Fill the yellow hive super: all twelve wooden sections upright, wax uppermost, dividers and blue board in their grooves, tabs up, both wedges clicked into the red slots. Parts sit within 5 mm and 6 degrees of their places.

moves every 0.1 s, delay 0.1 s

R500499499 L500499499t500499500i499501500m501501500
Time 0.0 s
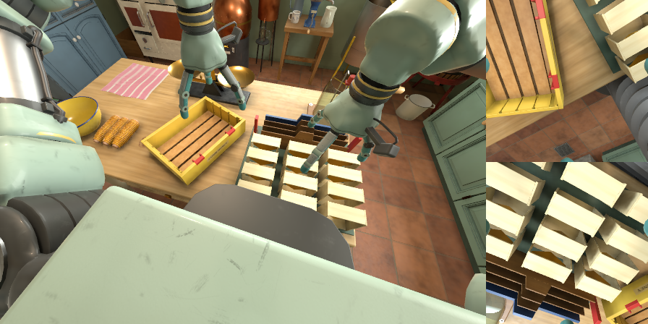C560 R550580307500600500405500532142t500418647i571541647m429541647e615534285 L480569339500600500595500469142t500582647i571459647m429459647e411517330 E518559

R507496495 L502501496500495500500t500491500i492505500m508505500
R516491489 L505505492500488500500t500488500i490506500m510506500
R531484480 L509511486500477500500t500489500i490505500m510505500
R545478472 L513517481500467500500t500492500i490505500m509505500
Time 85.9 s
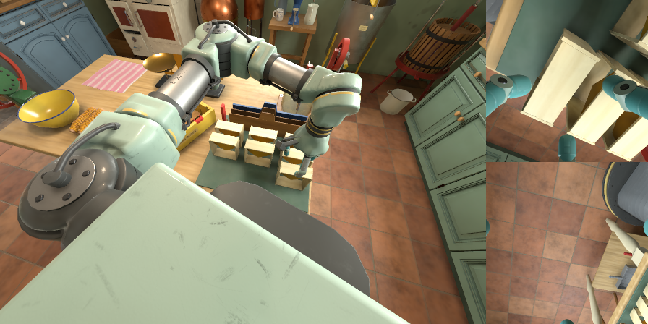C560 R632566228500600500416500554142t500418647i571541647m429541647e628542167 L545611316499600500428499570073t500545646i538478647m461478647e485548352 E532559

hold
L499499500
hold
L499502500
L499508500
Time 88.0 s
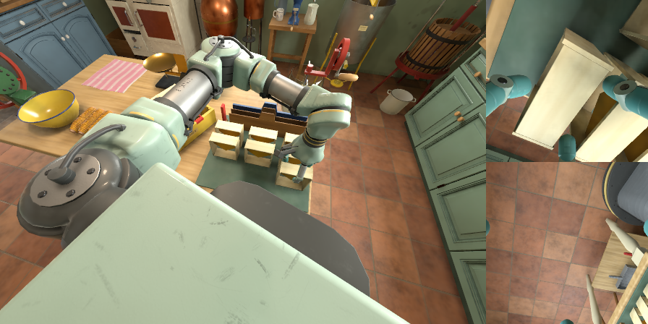C560 R632566228500600500416500554142t500418647i571541647m429541647e629542166 L545621316500600500429500570073t500545646i538478647m461478647e485554352 E532559

hold
Lt500496500i496502500m504502500
Lt500488500i490506500m510506500
Lt500497500i496503499m504502499
Lt500498500i498502500m502501500
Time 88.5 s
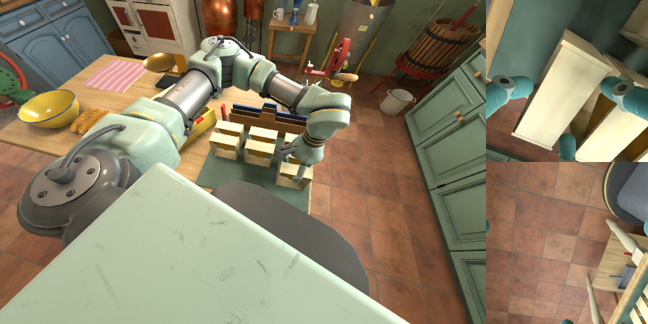C560 R632566228500600500416500554142t500418647i571541647m429541647e629542166 L545621316500600500429500570060t500537647i533481647m467481647e485554352 E532559

Lt500499500i499501500m501500500
Lt500495499i495503499m505502499
L499497499
L498486498
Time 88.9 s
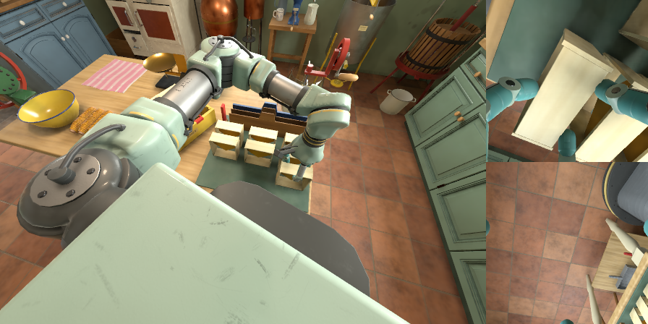C560 R632566228500600500416500554142t500418647i571541647m429541647e629542166 L545621316500600500429500570056t500536646i532481647m469483646e485554352 E532559

L498471497t500498500
L496452497m502501500
L493437498500499500500
L484430504500496500500m502500500
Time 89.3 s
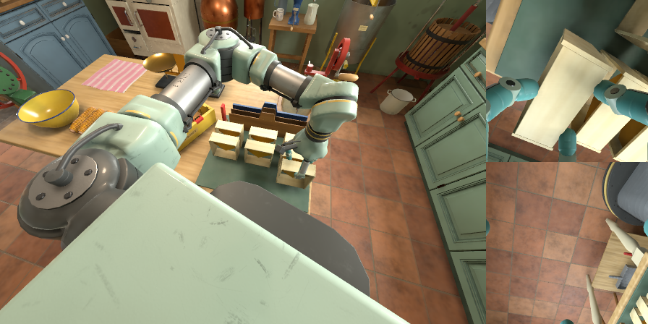C560 R632566228500600500416500554142t500418647i571541647m429541647e629542166 L545610316500600500429500570056t500535646i532481647m469483646e485547352 E532559

L474431512500493500500
L460443524500490500500
L449458534500487500500
L442474542500485500500e429483508
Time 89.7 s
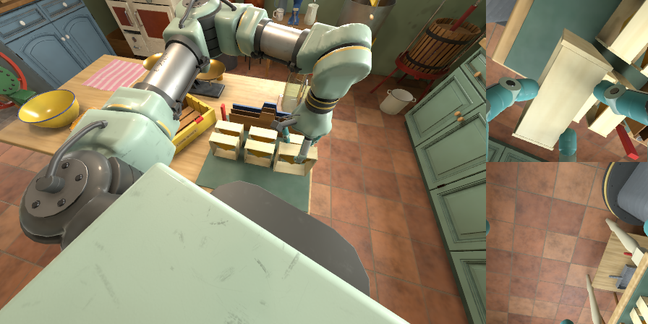C560 R632566228500600500416500554142t500418647i571541647m429541647e628542167 L536592322500600500423500564056t500535646i532481647m469483646e473535355 E532559

L438486546500484500500
L437493548500484500500
L437497549500483500500
L437498549500483501500m503499500
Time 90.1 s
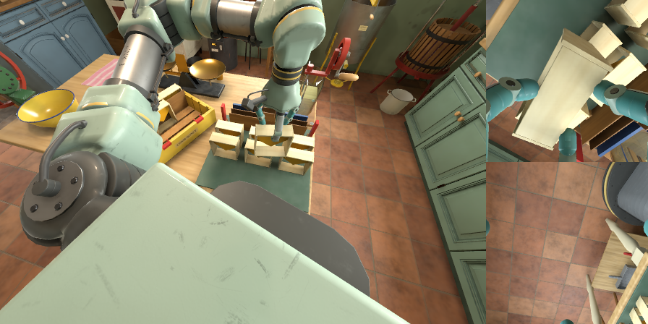C560 R632566228500600500416500554142t500418647i571541647m429541647e629542166 L518588336500600500414500550056t500535646i532481647m469483646e450533356 E532559

L437499549500483501500
L436499549500483501500
L436499550500483500500
L436499550500483500500
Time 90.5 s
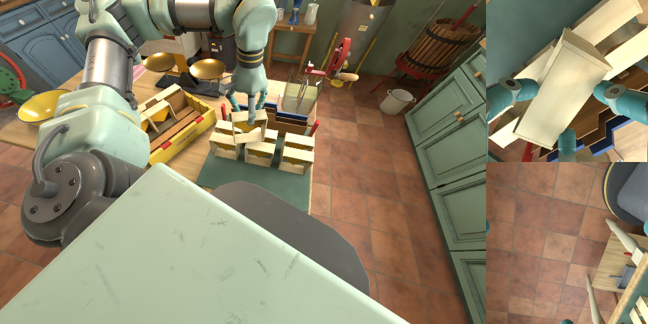C560 R632566228500600500416500554142t500418647i571541647m429541647e629542166 L499588351500600500406500534056t500535646i532481647m470483646e429535352 E532559

L436499550500483500500
L436499549500483501500
L437499549501483501500
L437499549501484501500m502501499
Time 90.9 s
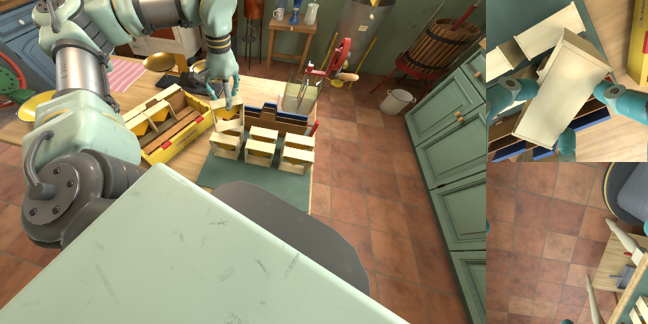C560 R633566228500600500416500554142t500418647i571541647m429541647e629542166 L478588368500600499401500515056t500535646i532481647m470483646e414536346 E532559

L437499549501484500500
L437499549500483500500e476501485
L436499549500483500500
L437498549500483501500
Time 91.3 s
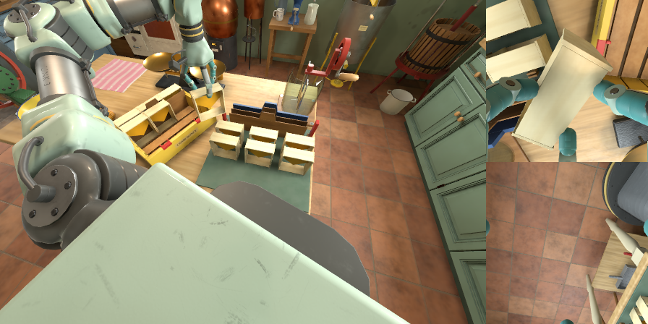C560 R633566228500600500416500554142t500418647i571541647m429541647e629542166 L462588381500600499400500500055t500535646i532481647m470483646e405538341 E532559

L437499549501483501500
L437499549501483501500
L437499549501483501500
L437499548501483501500
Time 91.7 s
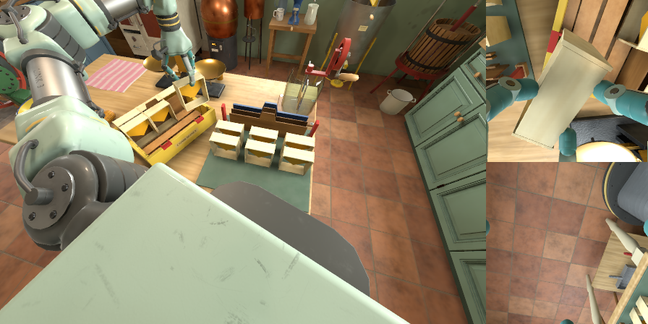C560 R633566228500600500416500554142t500418647i571541647m429541647e629542166 L443588397500600499402500482055t500535646i532481647m470483646e403538339 E532559

L440498547501484501500
L449498540501486500500m502499500
L460498531501489500500
L475500519
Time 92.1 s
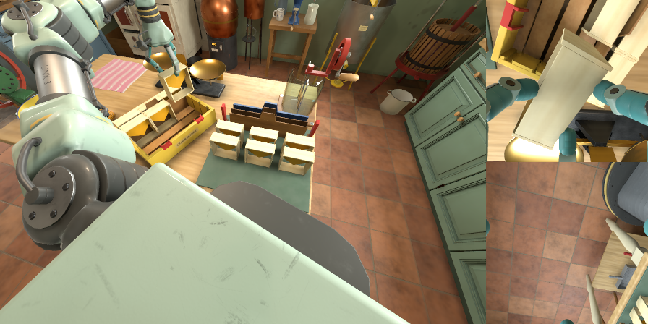C560 R633566228500600500416500554142t500418647i571541647m429541647e629542166 L427588410501600499406500467055t500535646i532481647m470483646e408537342 E532559

L487501509
hold
L499500500
hold
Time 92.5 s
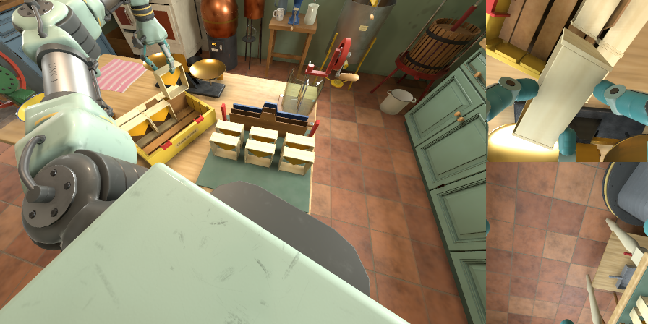C560 R633566228500600500416500554142t500418647i571541647m429541647e629542166 L424589412500600500407500464056t500535646i532481647m470483646e410537344 E532559

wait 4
L501498498
hold
hold
hold
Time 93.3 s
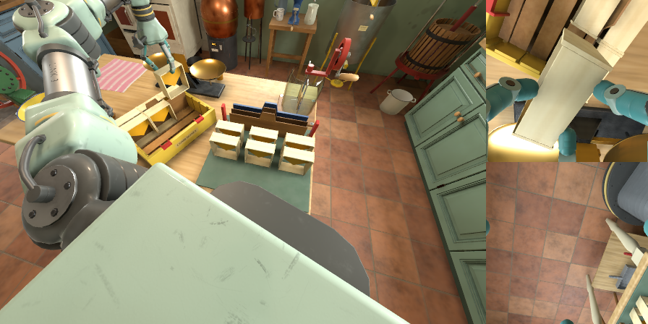C560 R633566228500600500416500554142t500418647i571541647m429541647e629542166 L424589412500600500407500464056t500535646i532481647m470483646e410537344 E532559

L499504497
L498510497
L498518497
L498522497
L497521496
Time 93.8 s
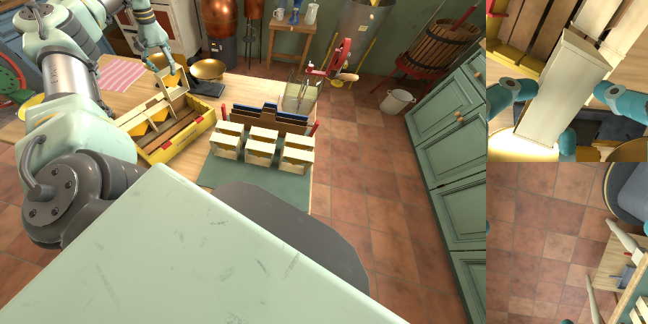C560 R633566228500600500416500554142t500418647i571541647m429541647e629542166 L424592412500600500407500464056t500535646i532481647m470483646e409539343 E532559

L496518495
L497517495
L498519496
L500524497501500501500
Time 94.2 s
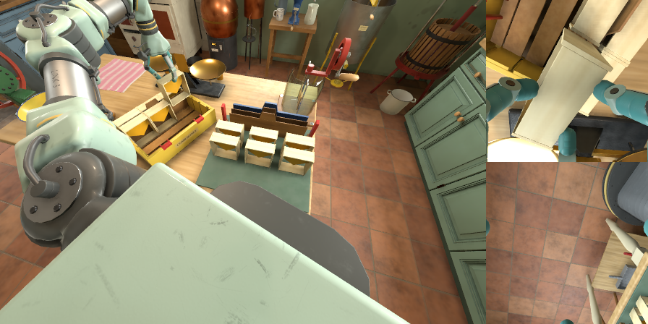C560 R633566228500600500416500554142t500418647i571541647m429541647e629542166 L423599411500600500407500464056t500535646i532481647m470483646e407542342 E532559

L501529497502500502500
L503535496503501504500
L504539495504500505500
L503536496504500505500
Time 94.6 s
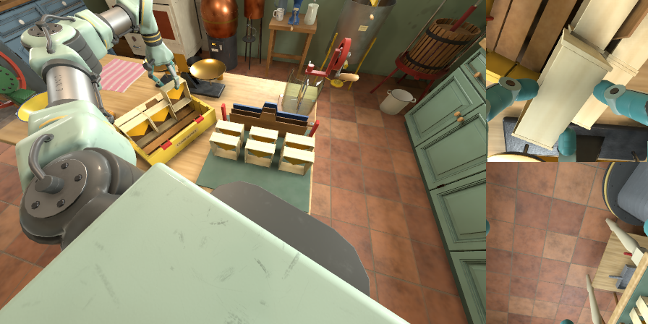C560 R633566228500600500416500554142t500418647i571541647m429541647e629542166 L423608411497600501407498465056t500535646i532481647m470483646e405546341 E532559

L500530498504500504500
L498521500
L498513500
L499507500
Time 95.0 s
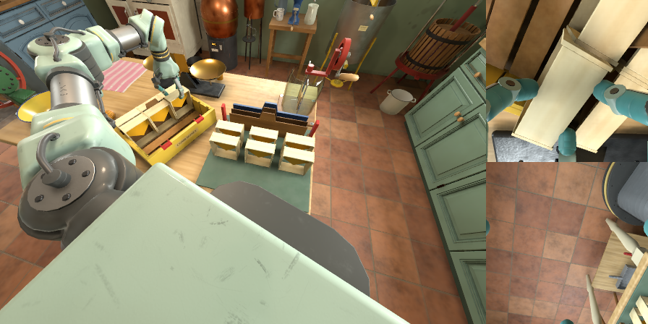C560 R633566228500600500416500554142t500418647i571541647m429541647e629542166 L423618410493600505407495464056t500535646i532481647m470483646e405550341 E532559

L500504499
Li496504499
hold
hold
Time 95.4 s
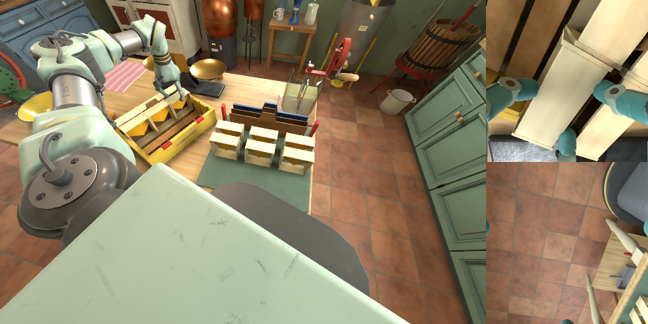C560 R633566228500600500416500554142t500418647i571541647m429541647e629542166 L423619411493600505407495465056t500535646i533482647m470483646e405550341 E532559

Li497502499m502499500
Lt500499500i499501500m501500500
Lt500501500i501499500m499500500
Lt500502500i502499500m498499500
Lt500504500i503498500m496498500
Lt500505500i503498500m496497500
Lt500507500i504497500m494496500
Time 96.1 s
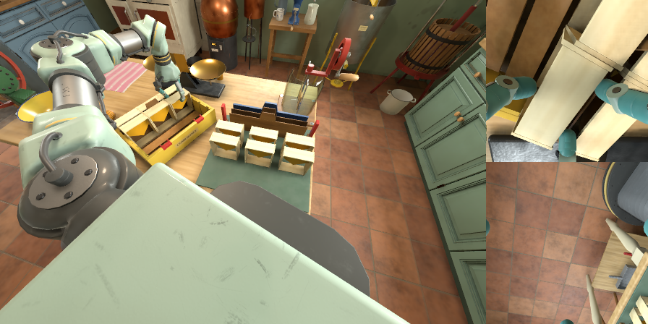C560 R633566228500600500416500554142t500418647i571541647m429541647e629542166 L423619411493600505407495465063t500539646i536480647m466481646e405550341 E532559

Lt500506500m495496500
hold
hold
hold
L499498499
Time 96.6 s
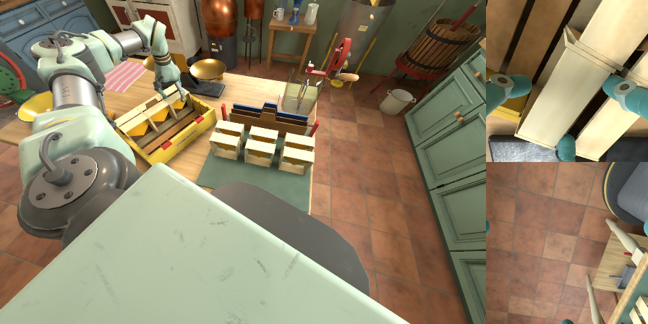C560 R633566228500600500416500554142t500418647i571541647m429541647e629542166 L423619411493600505407495465073t500545646i539478647m462478646e405550341 E532559

L499497499
L499496500
L499494500
L498493500
L498491500
L498487500
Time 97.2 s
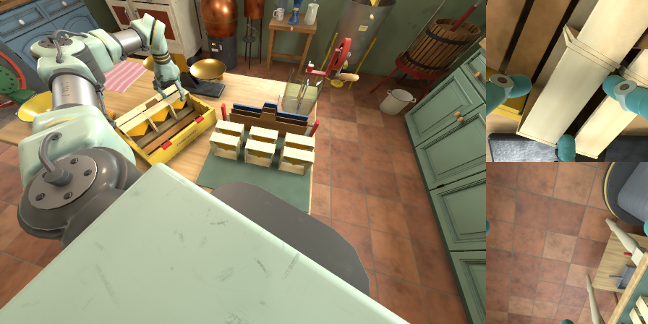C560 R633566228500600500416500554142t500418647i571541647m429541647e629542166 L423618411493600505407496465073t500545646i539478647m462478646e405550341 E532559

L502484498500501500500
L517485493500505500500e503491501
L535488487499511500500
L553492481499517500500
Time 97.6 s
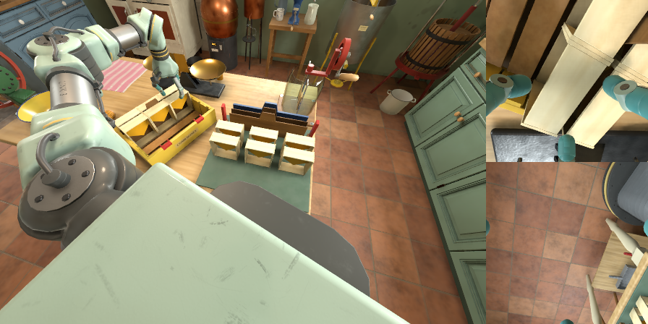C560 R633566228500600500416500554142t500418647i571541647m429541647e629542166 L425614410493600505406496467073t500545646i539478647m462478646e405547341 E532559

L565494478499521500500
L571494476498523499500
L574494475498523499500
L575494474498523499500
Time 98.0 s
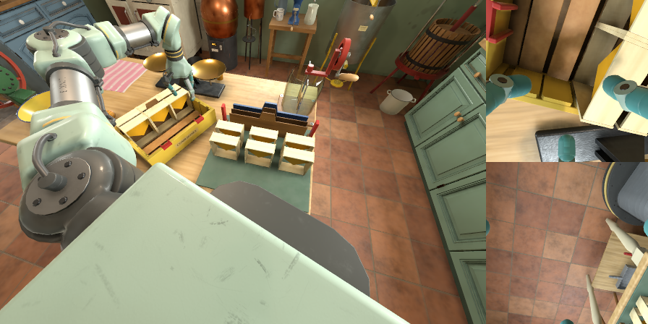C560 R633566228500600500416500554142t500418647i571541647m429541647e629542166 L443613404494600505401495487073t500545646i539478647m462478646e408546343 E532559

L574495474498523499500
L574495474498524499500
L574495475498524499500
L574494475498524499500e543495519
